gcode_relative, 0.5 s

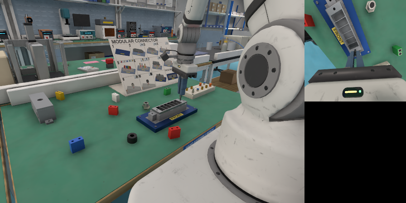R 432 -254 93, 0 0 -100, 94 -33 0, 7. Base. Camera 26 275 346, 67 -61 -42, -66 -75 4

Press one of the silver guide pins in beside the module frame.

G91 G1 X0.0 Y0.0 Z-7.3 A0.0 B0.0 C0.0 S0.0
